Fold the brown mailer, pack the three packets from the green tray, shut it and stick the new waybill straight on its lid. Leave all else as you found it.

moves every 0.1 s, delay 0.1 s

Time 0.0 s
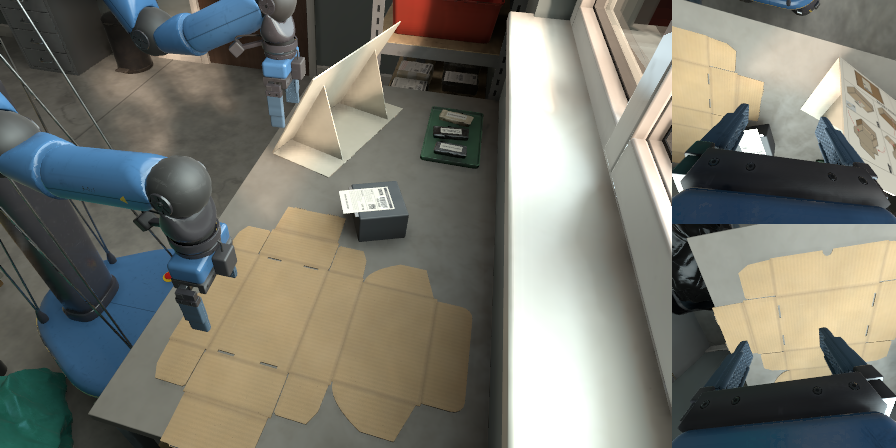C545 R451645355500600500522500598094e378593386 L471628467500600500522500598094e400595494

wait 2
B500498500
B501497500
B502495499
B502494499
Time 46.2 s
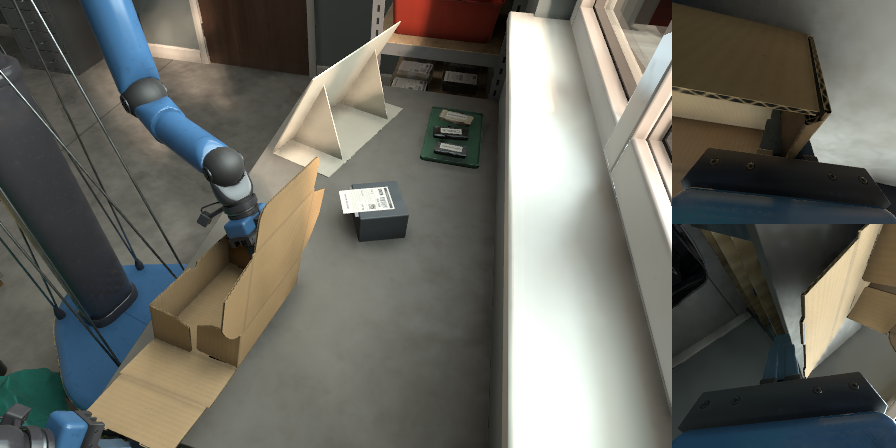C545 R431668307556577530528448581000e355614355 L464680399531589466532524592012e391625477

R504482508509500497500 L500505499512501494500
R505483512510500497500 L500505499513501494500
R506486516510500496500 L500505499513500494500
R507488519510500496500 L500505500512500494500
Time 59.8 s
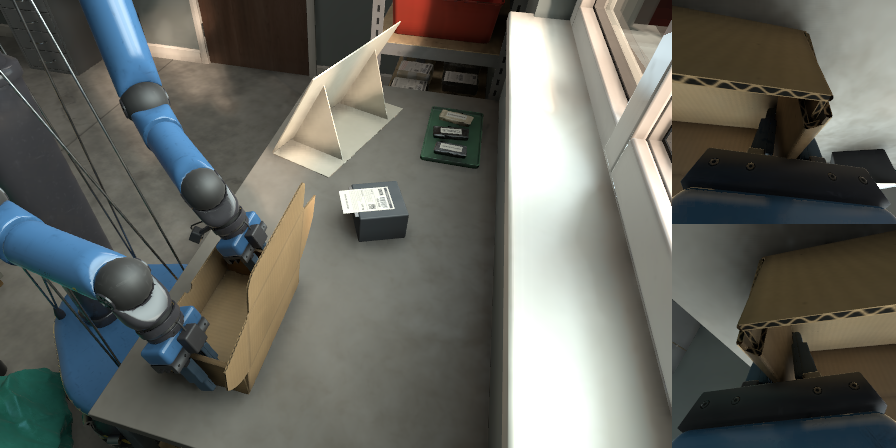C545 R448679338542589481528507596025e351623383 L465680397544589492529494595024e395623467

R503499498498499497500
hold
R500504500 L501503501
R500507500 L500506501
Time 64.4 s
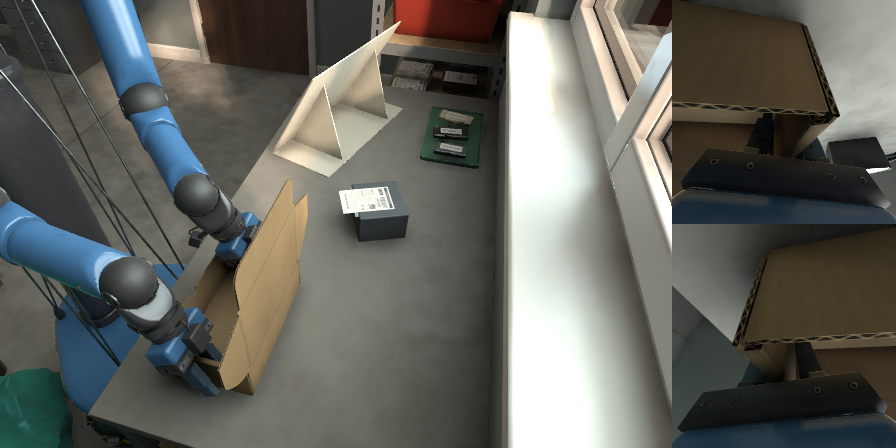C545 R450678336542588478526511596036e352623382 L466678396548588496527489596036e395622466

R500500503506501503500 L498501499497499506500
R500500502 L499500499
L500500500500500501500
hold
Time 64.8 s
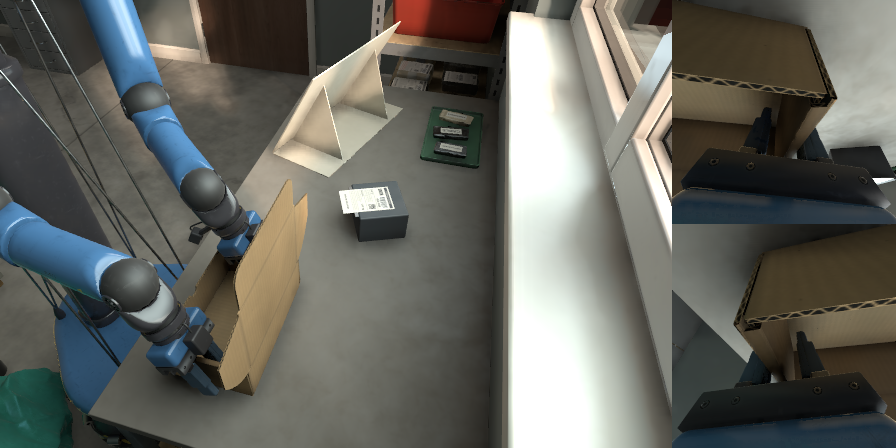C545 R450678337540590483526507596036e354622381 L466678396543590495527493596036e396622466

hold
R501506499500500500485 L500505500500500500488
R503512499500499500474 L501510499500500500478
R503509499 L502509499
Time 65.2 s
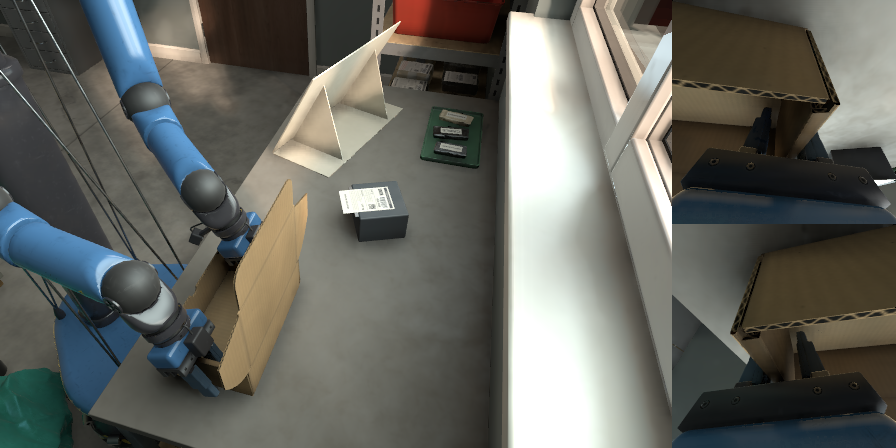C545 R450680337540590483526507596036e355622381 L466680396543590495527493596036e397622465

R500504501500501500500 L502505501500500500474
R497498509500504500500 L504502504500502500500
R493494518500508500500 L508498509500505500500
R493493527499510500500 L511495512500509499500
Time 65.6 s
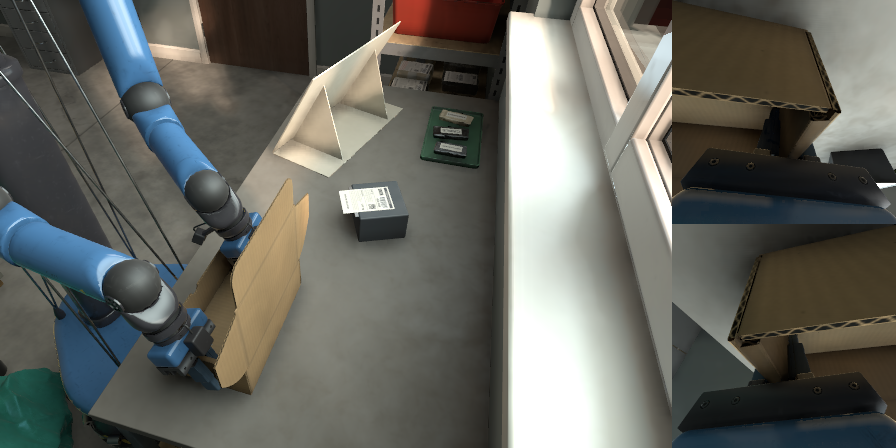C545 R449680339539590482530506595015e354622381 L467680397542591493529494596016e397622466

R492493531498512500500 L513492514501511499500
R491495532498512501500 L513493515502512499500
R492497531498512501500 L514495516502513498500
R492499531498512501500 L515497516503513498500
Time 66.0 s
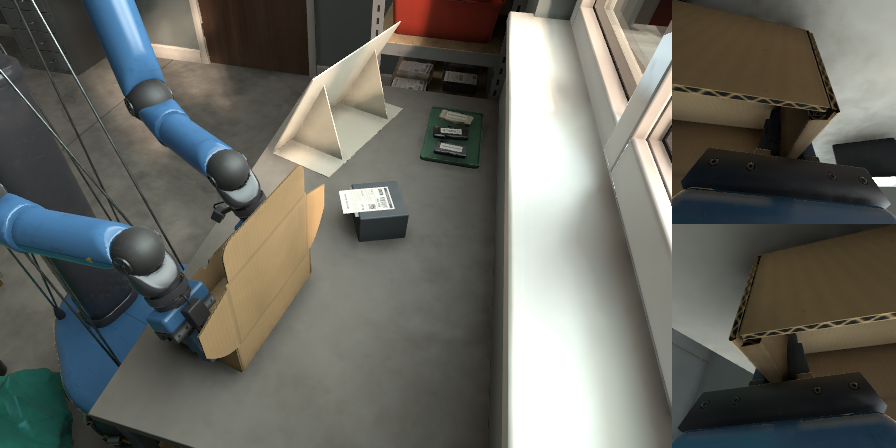C545 R445678351536590476546505588014e348624387 L473678405539591484545496589015e396623472

R493500528498511502500 L514499515503512498500
R496503517498506502500 L509504509502507498500
R498508507 L503508504
R499510501 L500509501
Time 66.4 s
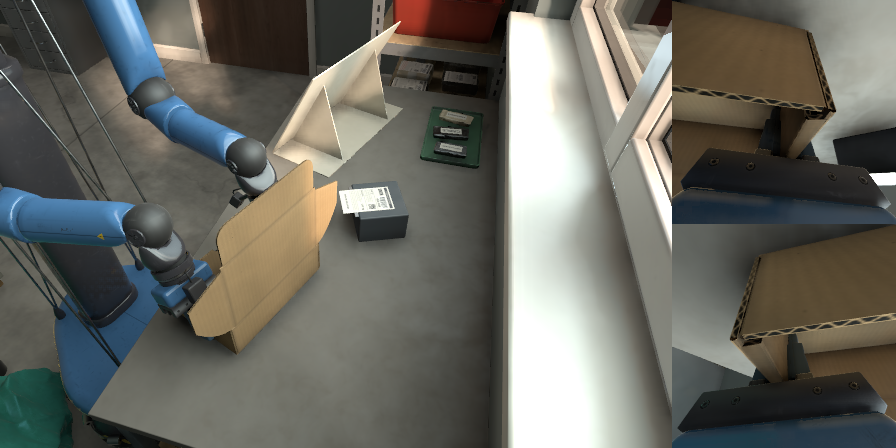C545 R443680360533590472557505582014e345625390 L478680410536591478558496582014e396624475

R499508500 L500507500
R499505500 L500506500503500498500
hold
hold
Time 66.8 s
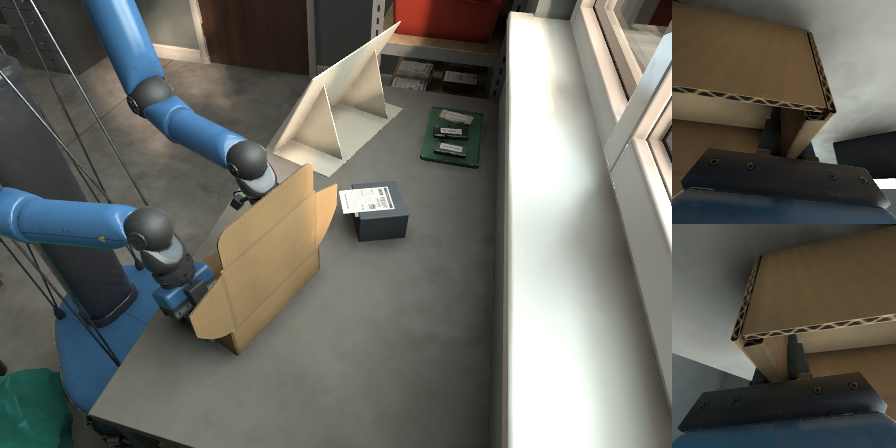C545 R443680360533590473557504582014e345624390 L478680410537591478558496582014e396623475

R499506500498501502526 L500506500503500498526
hold
hold
R499505500
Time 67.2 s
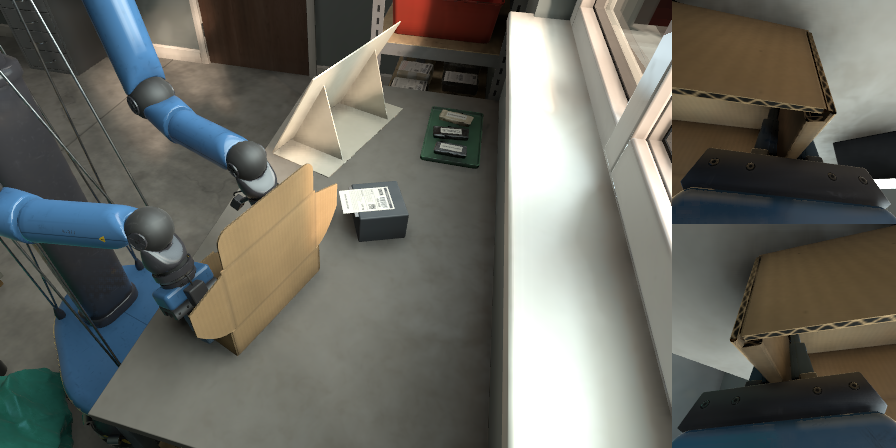C545 R443681360532591472557505582027e345624390 L478681410537591479558495582027e396624475

hold
R500504500498500500500
R500495500 L500496499
R500480500 L500480499
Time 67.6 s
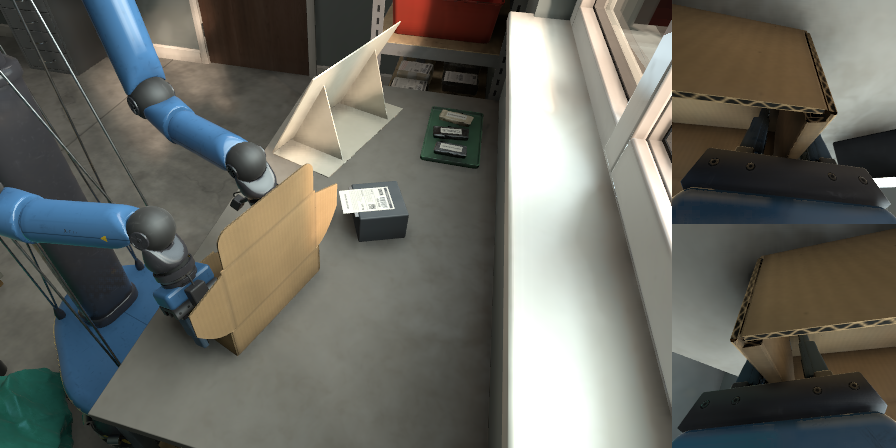C545 R443681360531591472557506582040e346624390 L478680410537591480558494581040e396624474

R501466499 L501466499
R500461500 L500461500
R499461500 L499461501
R499462500 L500462500
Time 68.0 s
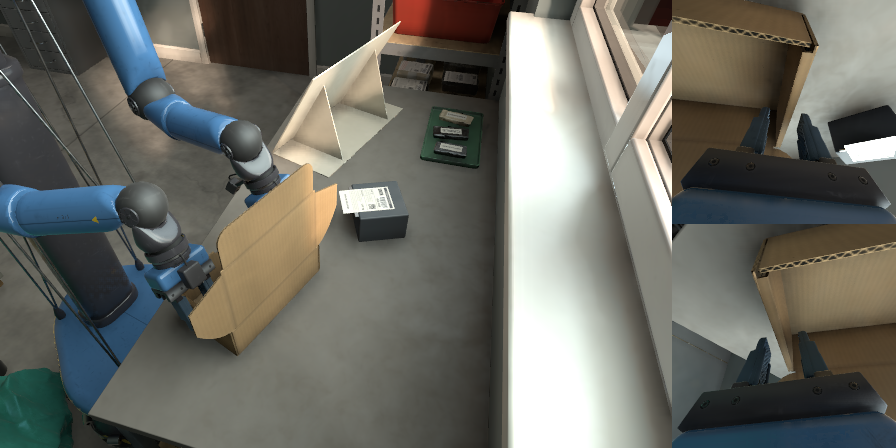C545 R443666360531590471557507582040e346624390 L478666410538590481558493582040e396624474

R500471500 L501472500
R501488500 L500488500
L500498500
R500500500
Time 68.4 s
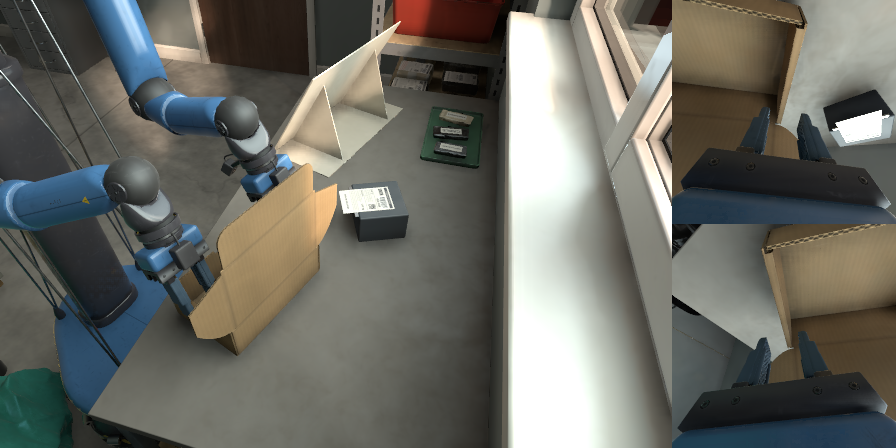C545 R443657360531590471557507582040e348624390 L478657410538590481557493582040e398623473

hold
R500498500 L500498500
R500492500e500492500 L500491500e500492500
R500483500e500483500 L500483500e500483501
R500477500e500479500 L500478500e500479500
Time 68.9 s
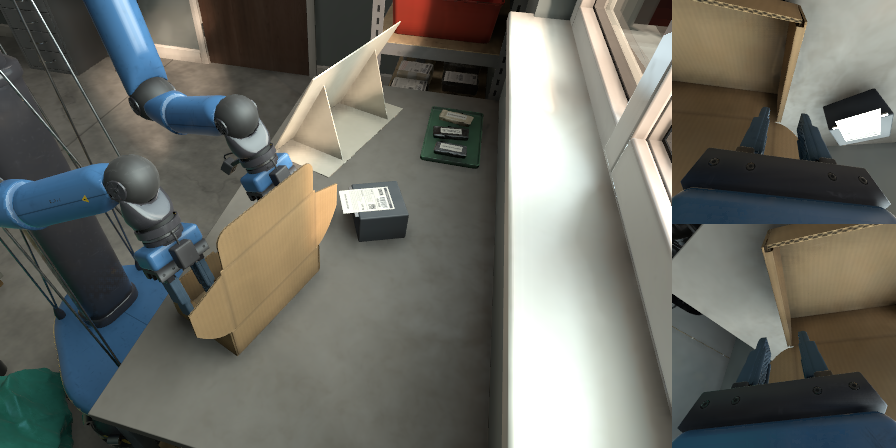C545 R443654360531590471557507582040e348620389 L478653410538590481557493582040e398619473

R499475500e501479500 L499475500e501480500
R499477500e501480500 L500476500e500480500
R500479500e500480500 L500479500e500480500
R500481500e500480500 L500482500e499480501
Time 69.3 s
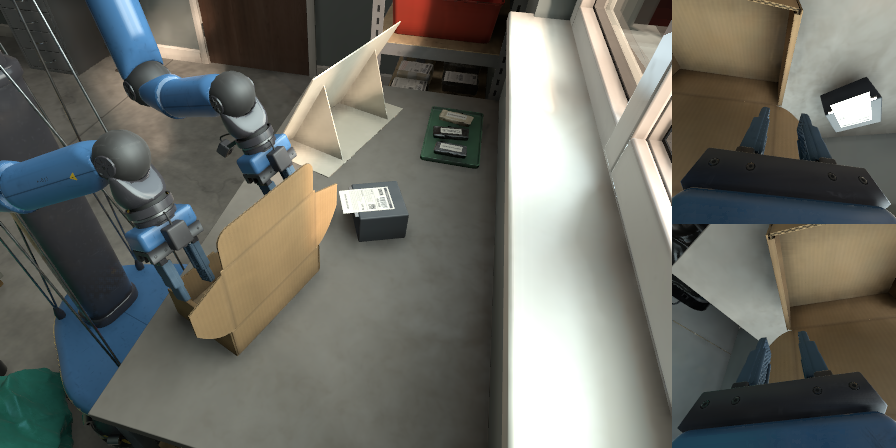C545 R443643360531590471557507582040e349611389 L478643410538590481557493582040e398610473

R500486500e498480500 L500486500e498480502
Re498488500 Le498488502
hold
hold
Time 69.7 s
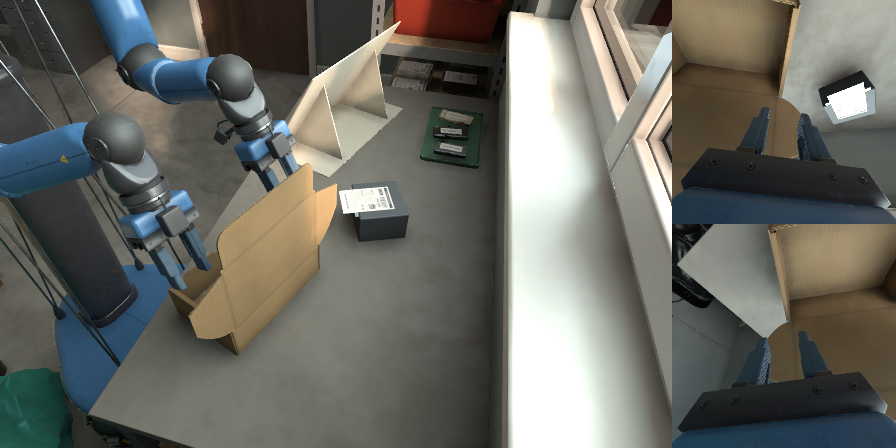C545 R443638360531590471557507582040e348606390 L478638410538590481557493582040e398605473

hold
hold
hold
B498502497
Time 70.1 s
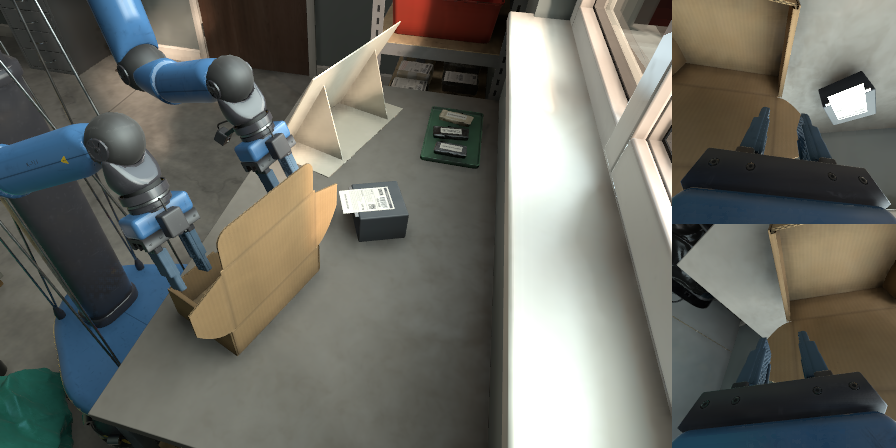C545 R443638360531590471557507582040e348606389 L478638410538590481557493582040e398605473

B495507490
B493512482
B490516476
B488521470
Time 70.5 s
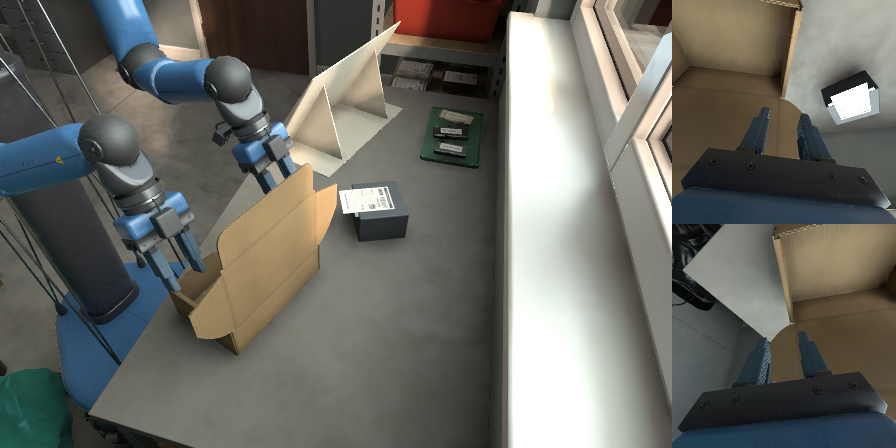C545 R440639360530590470560507580040e346606392 L476638409538590480560493580040e398605474

B485525464
B483529457
B481533452
B480536447
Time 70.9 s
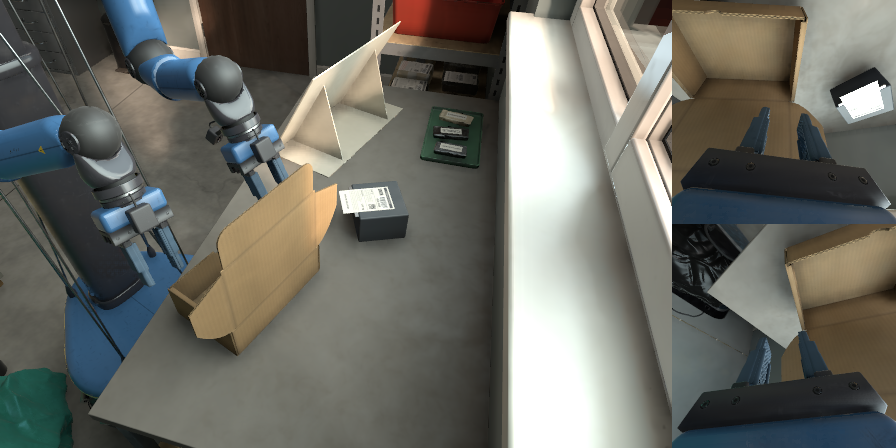C545 R429638362527590467568507573040e339606405 L471638407535590476568493573040e400605480

B479538443
B478541440
B476544437
B475545434
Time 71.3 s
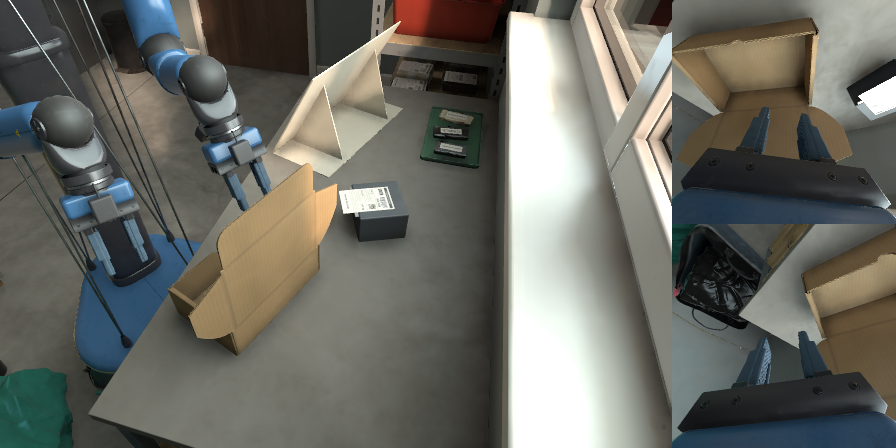C545 R413638367521590463580507560040e332606425 L461638404530590470580493560040e405605488

B475546433
B475546433
B475546433
B476545433
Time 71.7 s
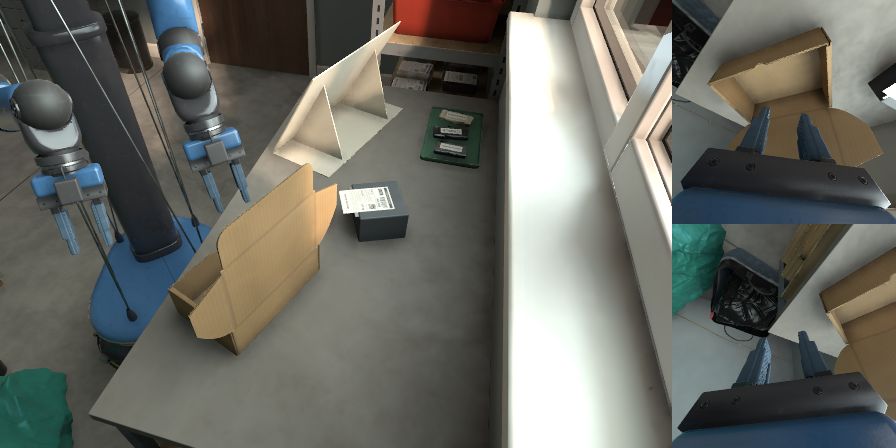C545 R393638379511590459592507540040e327606456 L449638403523590464592493539040e415605499

B476545435
B476543437
B477541440
B479538443
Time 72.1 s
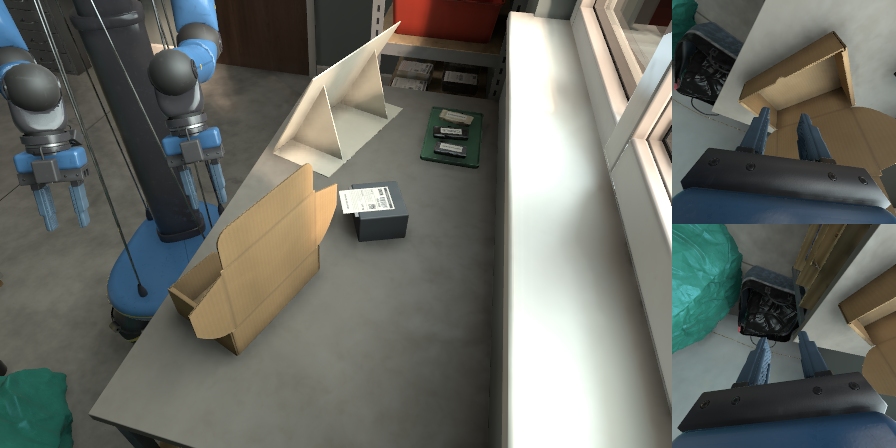C545 R380638390504590457597507523040e329606475 L439638404516590460597493523040e421605504

B480536447
B482532453
B484528459
B486524464
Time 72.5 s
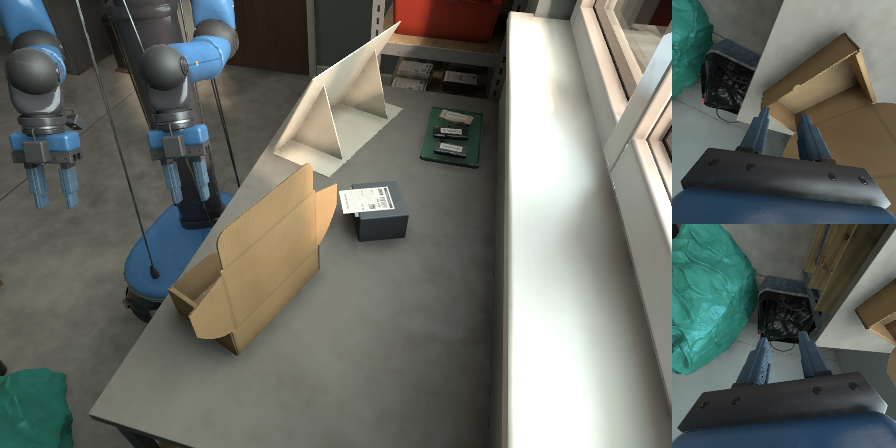C545 R370638403497590457600507507040e333606495 L431638406509590458600493506040e430605508

B488520470
B491516476
B493511483
B496506490
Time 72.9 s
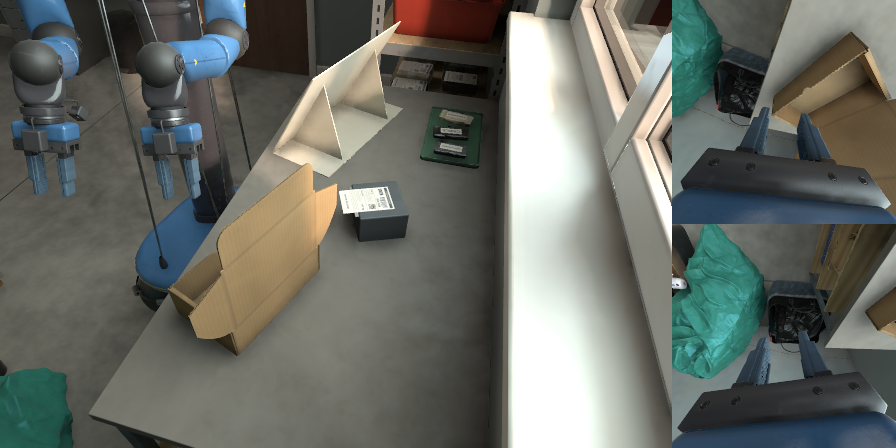C545 R365638411493590458600507497040e338606506 L426638408505590457600493496040e435605510

hold
hold
hold
hold
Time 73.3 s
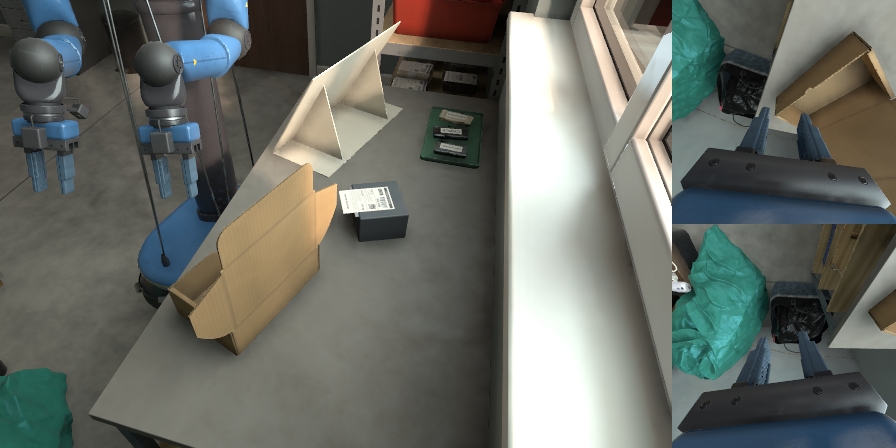C545 R364638412492590458600507495040e338606508 L425638409504590457600493495040e435605510

hold
L521498512501497501503
L541498522503493501506
L547498526503492501500
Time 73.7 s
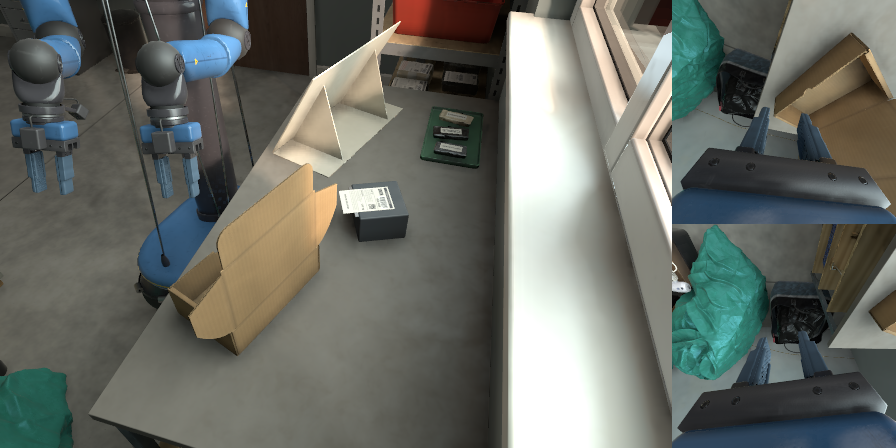C545 R364638412492590458600507495040e338606507 L428638410504591458600494497040e436605511

L547498526503491501510
L547497525504491501500
L546497525504490502504
L546497526503490502500
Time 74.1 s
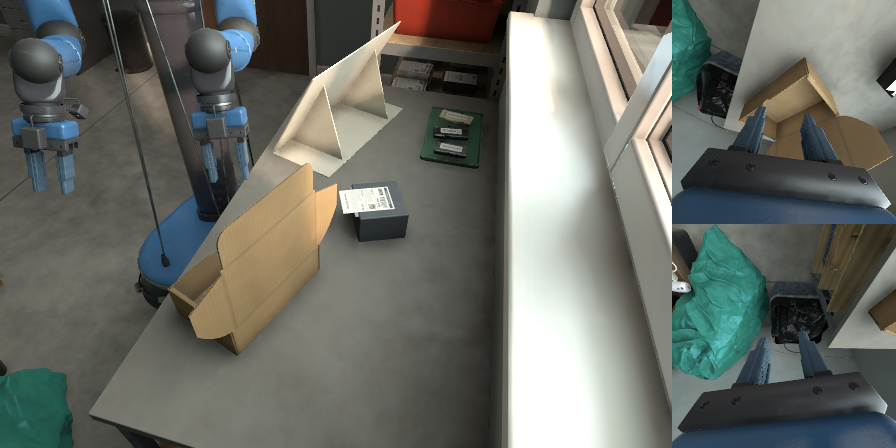C545 R364638412492590458600507495040e338606508 L450637422508593464599496509050e440607519

L546497526503490501504
L546497526504489501500
L546496525504489502504
L546496525503489502500
